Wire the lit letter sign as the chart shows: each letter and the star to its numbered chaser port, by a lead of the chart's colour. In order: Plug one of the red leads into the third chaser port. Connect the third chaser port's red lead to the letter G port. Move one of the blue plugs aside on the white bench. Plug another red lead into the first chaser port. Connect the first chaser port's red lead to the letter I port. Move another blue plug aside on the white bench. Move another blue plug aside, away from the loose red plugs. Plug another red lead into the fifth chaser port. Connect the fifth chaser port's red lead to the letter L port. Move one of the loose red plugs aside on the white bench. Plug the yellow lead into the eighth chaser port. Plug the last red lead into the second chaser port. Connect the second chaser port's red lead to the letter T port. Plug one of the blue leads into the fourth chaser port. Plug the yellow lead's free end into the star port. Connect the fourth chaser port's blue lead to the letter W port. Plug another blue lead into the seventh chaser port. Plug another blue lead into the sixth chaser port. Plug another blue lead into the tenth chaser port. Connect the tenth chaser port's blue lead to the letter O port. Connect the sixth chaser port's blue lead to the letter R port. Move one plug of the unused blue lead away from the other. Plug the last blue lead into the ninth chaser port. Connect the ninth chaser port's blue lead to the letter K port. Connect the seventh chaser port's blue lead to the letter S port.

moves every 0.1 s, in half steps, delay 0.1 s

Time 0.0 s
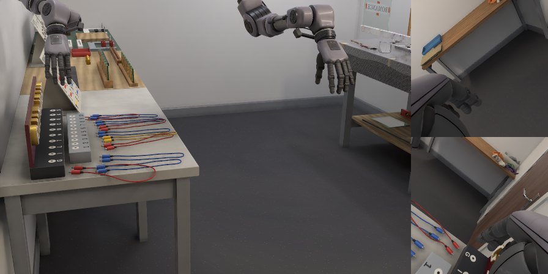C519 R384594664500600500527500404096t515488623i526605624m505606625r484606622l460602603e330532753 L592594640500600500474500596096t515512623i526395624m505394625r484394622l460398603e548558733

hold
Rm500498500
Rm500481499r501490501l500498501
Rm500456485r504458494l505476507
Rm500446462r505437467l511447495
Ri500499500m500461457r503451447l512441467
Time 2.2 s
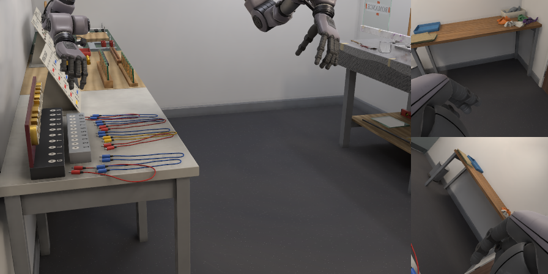C519 R400595639497595468564477427024t515517625i522569626m505543574r489540566l473537560e359560747 L575570635453587489460490591096t515512623i526395624m505394625r484394622l460398603e556552733

R543502444476480511500t500510500 L460440506503498531500
R545502443476480511500t500508498i499489497m500500499r500500499l500500499 L457440510505500530500
R546500445477480513500t500501500i500499500m500500501r500500501l500501500 L458444513508500529500
R546498445477480513500t500501500m500500501r500500501l500500501 L455444517511500530500
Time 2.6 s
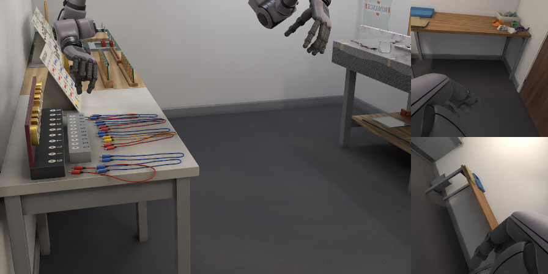C519 R409595626496587452576471442010t515528624i522562625m505543574r489540566l473537559e373568740 L566557637435575490462479590096t515512623i526395624m505394625r484394622l460398603e560549734

R549500448477482513500l500500501 L458444520512502527500
R549500448478484515500i500502500 L458444524512504526500
R550500452480484514500 L458446526513504523500
R544498458483486513500 L457450529516504522500
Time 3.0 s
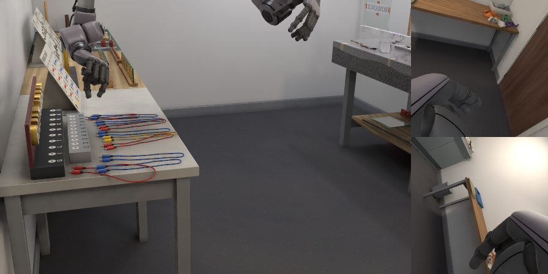C519 R417594616495579439585471456010t515528624i522564626m505543575r489540567l473538560e387572732 L557546641423563495467466588096t515512623i526395624m505394625r484394622l460398603e563546734

R537500467484488510500 L458454530518506519500
R531500474488492509500 L464460530516506515500
R520500484493494505500 L470468528513504512500
R511498494496498501500 L477474523512504510500
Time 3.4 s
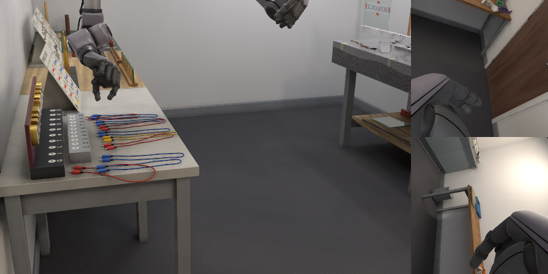C519 R427594606495570429591474468010t515529624i522564625m505543575r489540567l473538560e396572726 L547535648414551505476451584096t515512623i526395624m505394625r484394622l460398603e567543735

L485484516
R500500500500500500500 L494492507503502503500
hold
hold
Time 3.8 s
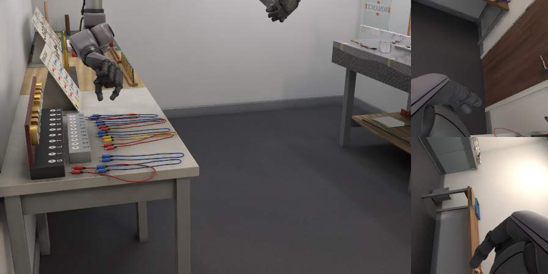C519 R428594605495569428592475470010t515529624i522564626m505543575r489540567l473538560e397572725 L544531652412546509480445581096t515512623i526395624m505394625r484394622l460398603e568542736

hold
B501502498
B503506493
B506512485
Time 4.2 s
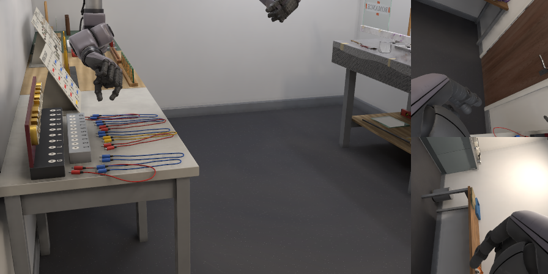C519 R428594605495569428592475469010t515529624i522564626m505543575r489540567l473538560e397572725 L544531651412546510481445581096t515512623i526395624m505394625r484394622l460398603e569542735

B509518477
B513524469
B516530461
L502500499 B520536454
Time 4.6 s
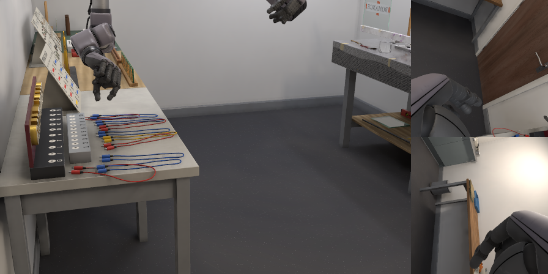C519 R426594605491569428590475464010t515529624i522564626m505543575r489540567l473538560e403572727 L545531644412546515486445582096t515512623i526395624m505394625r484394622l460398603e575542726

B522540449
B525544443
B528549436
B530553431
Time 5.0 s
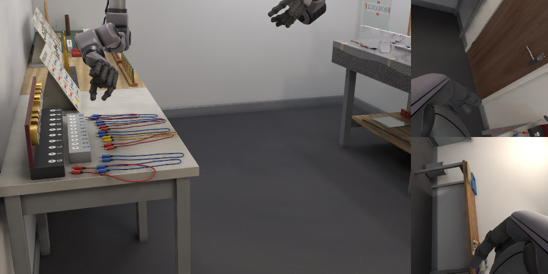C519 R422594606479569431582474450010t515529624i522564626m505543575r489540567l473538560e417572729 L545531624416546530500445584096t515512623i526395624m505394625r484394622l460398603e587542704

B532556427
B534558424
B536561420
B537563418
